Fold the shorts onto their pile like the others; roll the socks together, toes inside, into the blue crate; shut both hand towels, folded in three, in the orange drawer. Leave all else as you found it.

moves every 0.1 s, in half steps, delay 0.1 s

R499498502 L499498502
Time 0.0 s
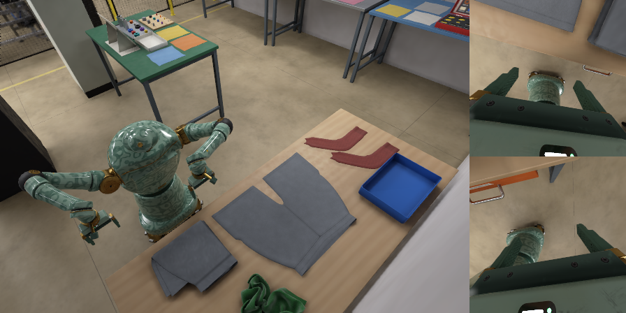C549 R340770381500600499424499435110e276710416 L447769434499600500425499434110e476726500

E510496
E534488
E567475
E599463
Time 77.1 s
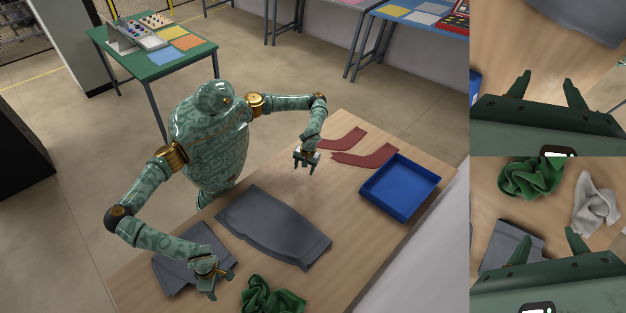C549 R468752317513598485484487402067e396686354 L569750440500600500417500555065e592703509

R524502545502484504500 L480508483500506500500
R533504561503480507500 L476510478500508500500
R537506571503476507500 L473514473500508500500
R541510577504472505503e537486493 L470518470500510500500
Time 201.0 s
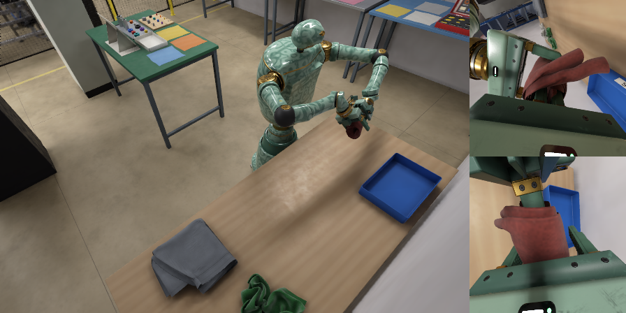C549 R645733485563575479556437446080e545685466 L640727487447522418557581485005e699699596

R499498502500500500491
hold
hold
R500498500498500499492
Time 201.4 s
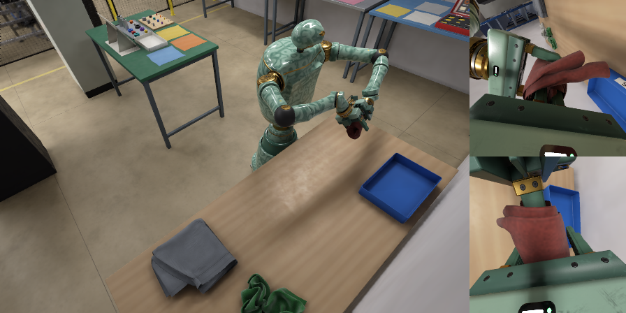C549 R645733485563575479556437446071e545685466 L640727487447522418557581485005e699699596

hold
R500498500500500500497
hold
R500496500500500500492
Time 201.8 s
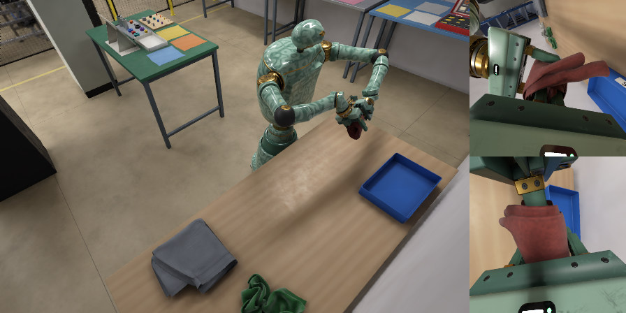C549 R645733485563574479556437447061e545686466 L640726487447522418557581485005e699699597

hold
hold
hold
R500496500500500500490
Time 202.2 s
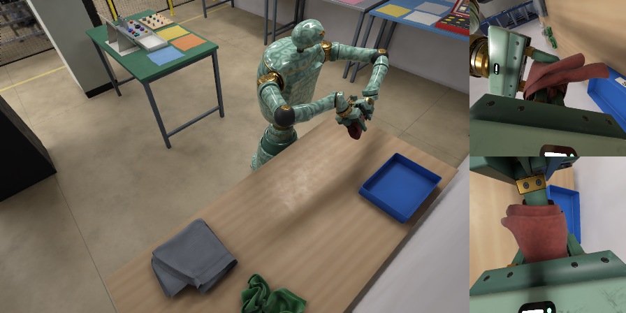C549 R645733485563575479557437447054e545686466 L640726487448522418557581485005e699699597

R500496500500500500490
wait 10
L495504504501502498510
hold
hold
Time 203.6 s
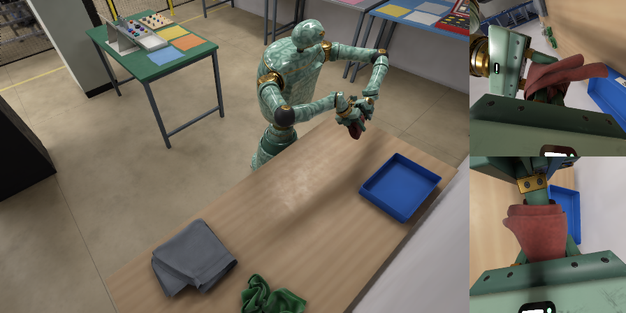C549 R645733485563575479557437447045e545686466 L640726487447522418557581485014e699699597

L499502502502500501495
hold
hold
R499498502 L499498502500500500500
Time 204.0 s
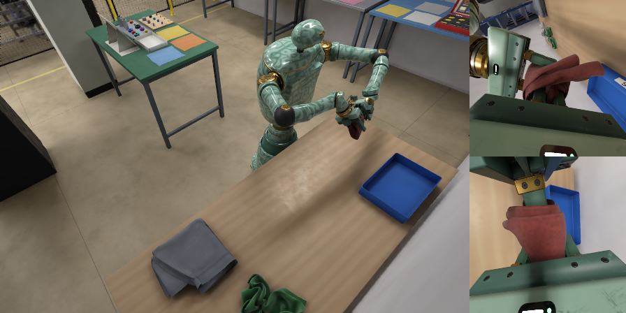C549 R645733485563575479557437447045e545685466 L640726487447522418557581485008e699699597

hold
hold
hold
hold
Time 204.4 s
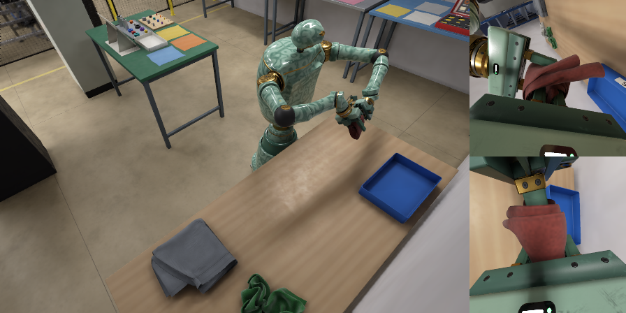C549 R645733486563575479557437447045e545685466 L640726487447522418557581485008e699699597

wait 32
R500498500500500500497 L499500502500500500504
R500498500500500500509
hold
L499500502500500500497
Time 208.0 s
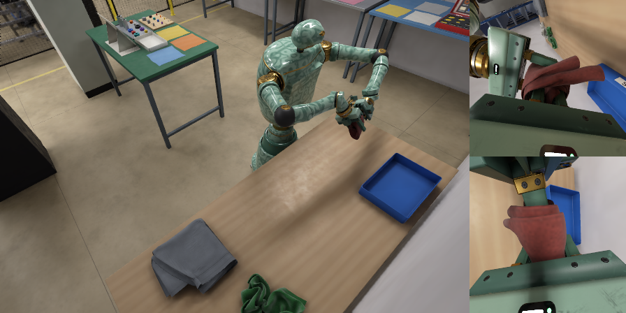C549 R645733485563575479557437447044e545685466 L640726487447522418557581485012e699699597

hold
hold
R500498500500500500497 L499500502500500500503
hold
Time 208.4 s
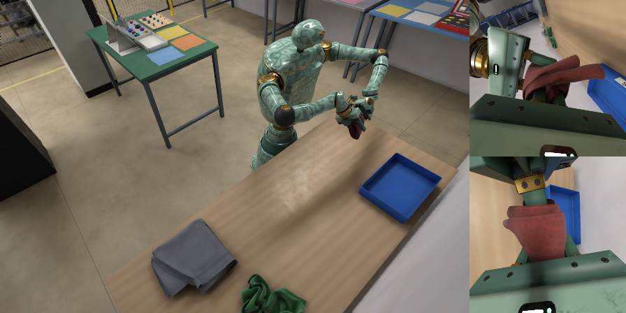C549 R645733485563575479557437447044e545685466 L640726487448522418557581485008e699700597

hold
hold
hold
hold
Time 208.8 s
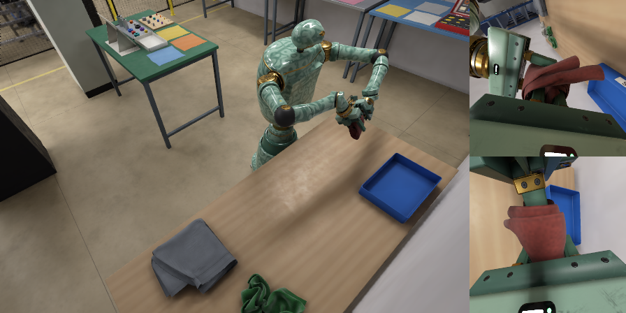C549 R645733485563575479557437447042e545685466 L640726487448521417557581485011e699700597

R499498502500500500497 L500500503
L499500504502500501503
R500498500500500500496 L501498506502500501503
L502498507
R498498499498500499495 L504498508
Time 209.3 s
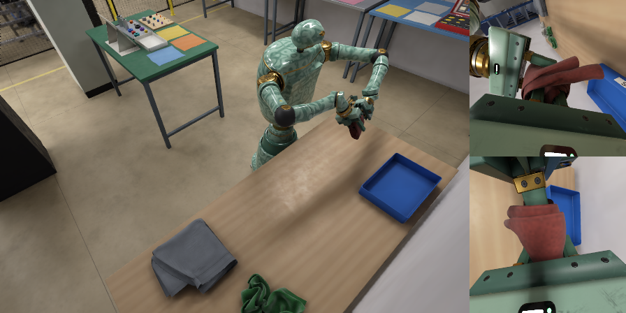C549 R645733486563575480557438447040e546685466 L640726488448521418557581485013e699699597

L504498511
L508496513
R496500495500502500500 L511496516
R498500493500502500493 L511496518
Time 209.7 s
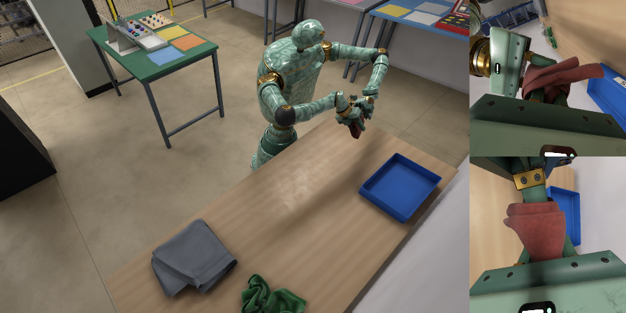C549 R645733486563575480557437447039e546685466 L641726489448522418557581485013e700699598

L513494520
L515494521
L512494521
R498498499500500497497 L508494516
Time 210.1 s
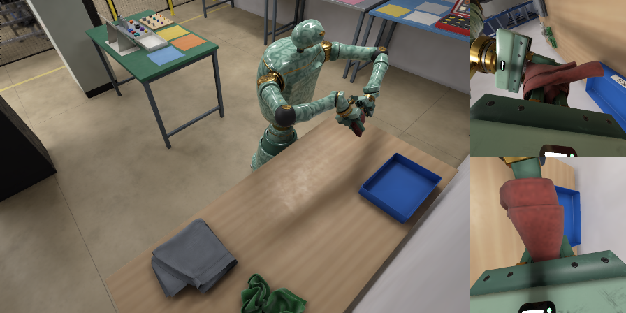C549 R645733485563575479557438447032e546685466 L643725492448522418557581485013e701699602

L504496511
R499500502500500500500 L505498506
hold
hold
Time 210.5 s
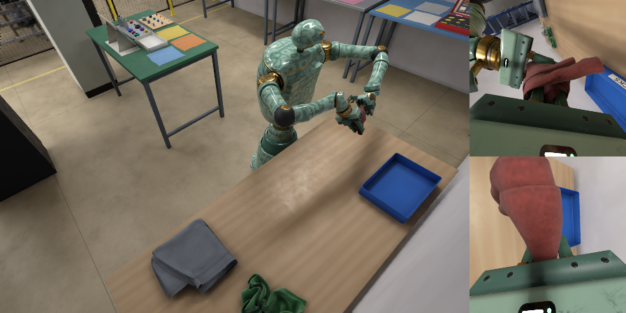C549 R645733485563575479557437447030e545686466 L645725494448522418556581485013e702699605

hold
hold
hold
hold
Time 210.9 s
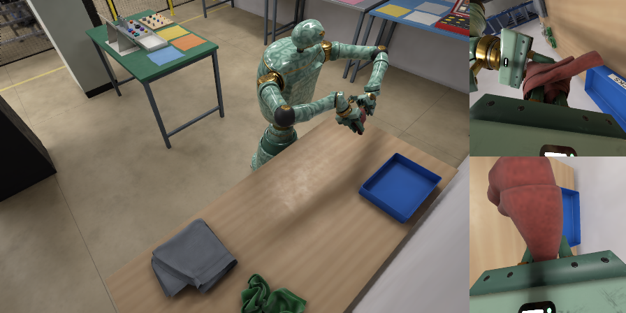C549 R645733485563575479557437447030e545686466 L645725494448522418556581485013e702699605

hold
hold
hold
hold
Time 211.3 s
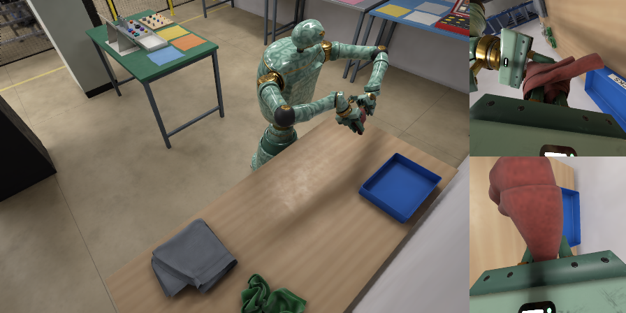C549 R645733485563575479557437447030e545686466 L645725494448522418556581485013e702699605

hold
hold
hold
hold
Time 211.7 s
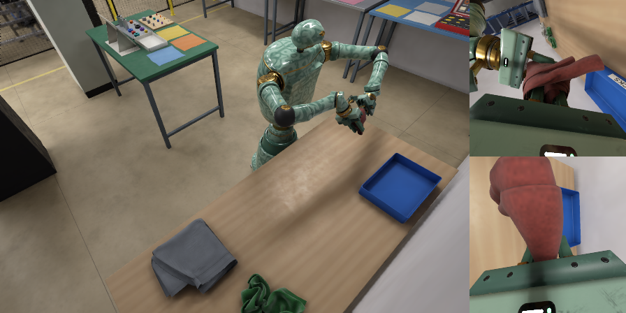C549 R645733485563575479557437447030e545686466 L645725494448522418556581485013e702699605

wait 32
R500498500500500500505
hold
L499500502500500500497
R499500502500500500510
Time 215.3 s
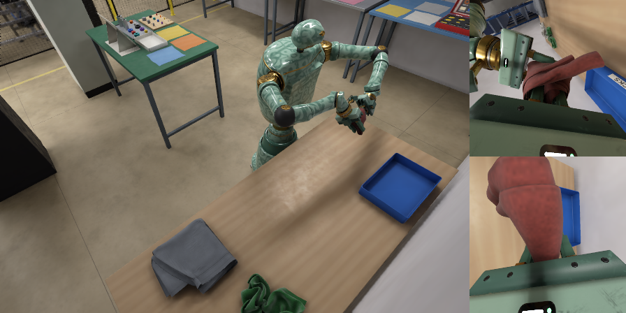C549 R645733485563575479557437447035e545685466 L645725494448522418556581485013e702699605

hold
R499500502500500500513
hold
R499498502500500500514 L500498500500500500497
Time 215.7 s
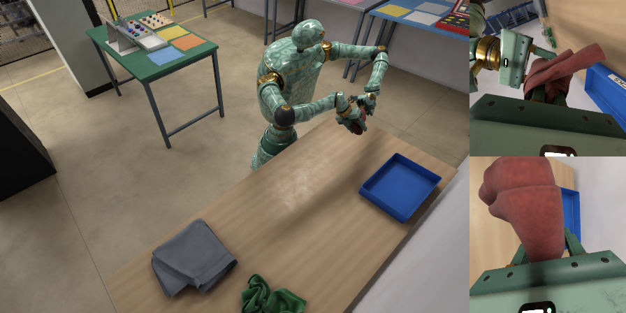C549 R645733485563575479557437447058e545686466 L645725494448522418556581486011e702699605

hold
L499498502500500500503
hold
R502498504
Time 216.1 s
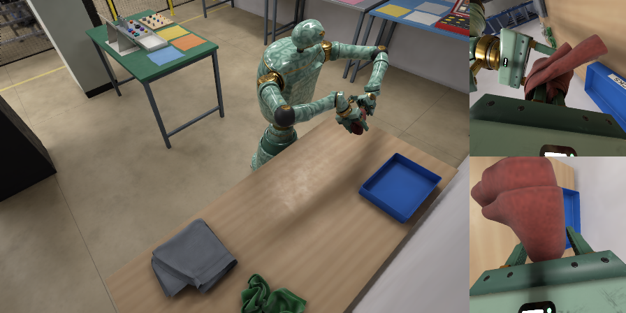C549 R645733485563575479557437447072e545685466 L645725494448522418556581486010e702699605

R505496506
R506496509500500500503
R506496509
R506494512
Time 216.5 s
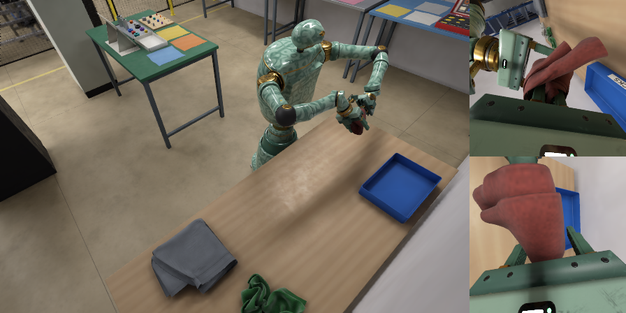C549 R646733487563575479557437447075e547685466 L645725494448522418556581486010e702699605

R508494513
R509494512
R507496508
R502498507
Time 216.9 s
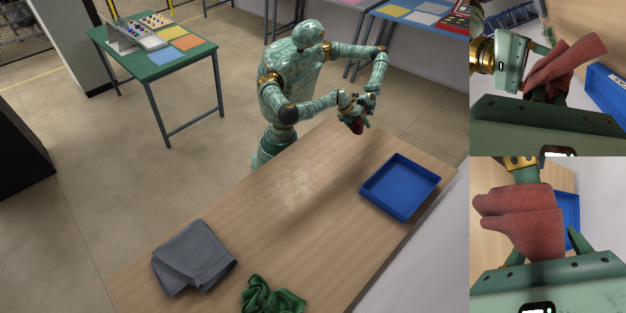C549 R647732489563575479557437447075e549684467 L645725494448522418556581486010e702699605

R501498506
hold
hold
hold
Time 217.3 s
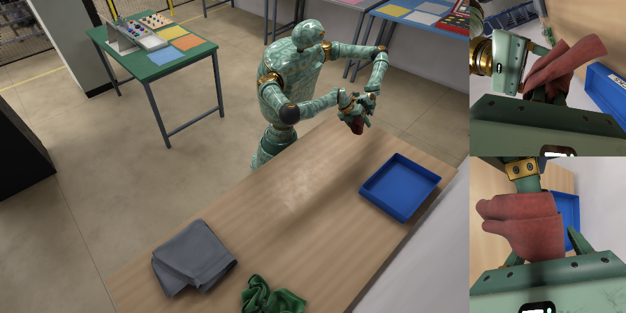C549 R648731490563575479557437447075e550684467 L645725494448522418556581486010e702699605

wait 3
R500500500500500500488
hold
hold
R499498502
R499498502500500500488
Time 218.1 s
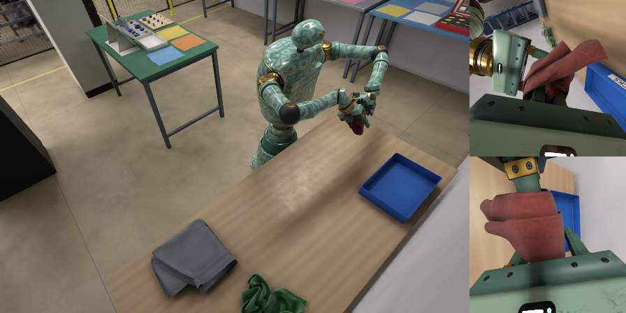C549 R648732490563575479557437447063e550684467 L645725494448522418556581486010e702699605

hold
R499498502500502500497
hold
hold
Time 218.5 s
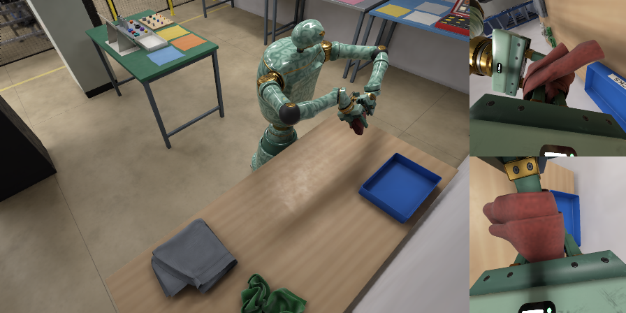C549 R648732490563575479557438446048e551684467 L645725494448522418556581486010e702699605

hold
R500498500498500499490
hold
R500498500501500498500
hold
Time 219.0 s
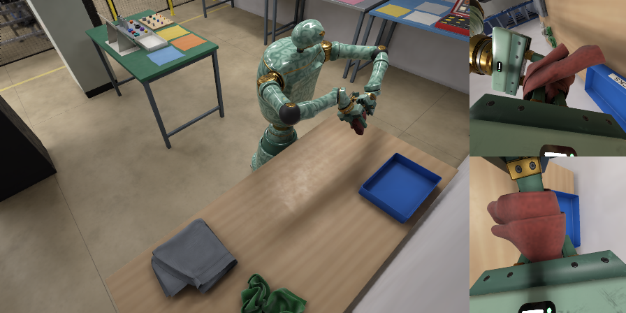C549 R648732490563575479556437447039e551684467 L645724494448522417556581486010e702699605

R498498499500500500490
R500498500500500500490
R501496498500500500490
R501496498498500499490
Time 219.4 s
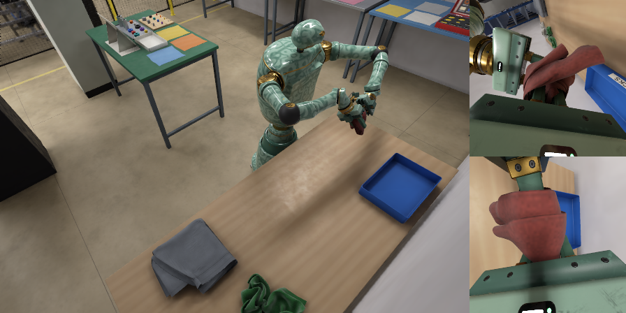C549 R648732490563575479557438446033e550684467 L645725494448521417557581485010e702699605

hold
R500496503500500497497
R502496504501500498490
R502496504501500498490
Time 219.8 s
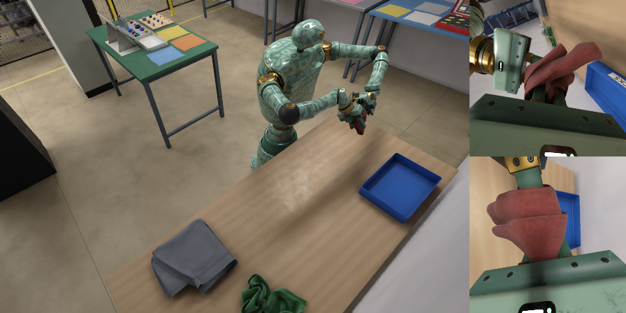C549 R648732489563575479557437447029e550684467 L645724494448521417557581485010e702699605

R503496502498500499490
R504496505498500499490
hold
hold
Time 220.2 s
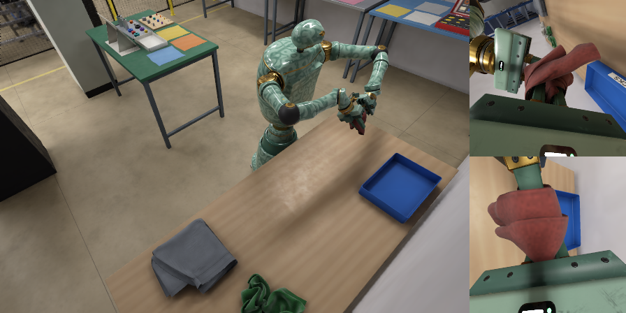C549 R648732489563575479557438447020e550684467 L646724495448522417557581485010e702699606

R504494505500500497490
R504494505500500497490
R502496507501500498491
R502496507501500498491
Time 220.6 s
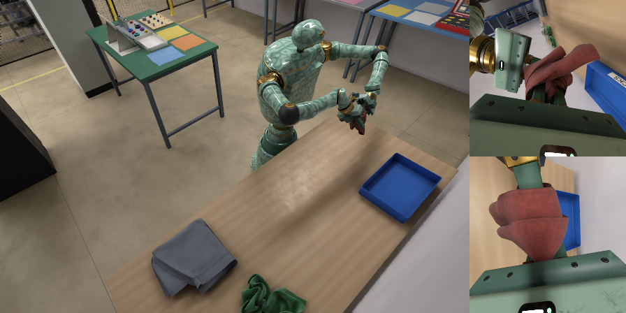C549 R648732489563575479557437447018e550684467 L646724495448522417557581485010e702699606

R504496505500500497492
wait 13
L494502498
L494500501
L496500505
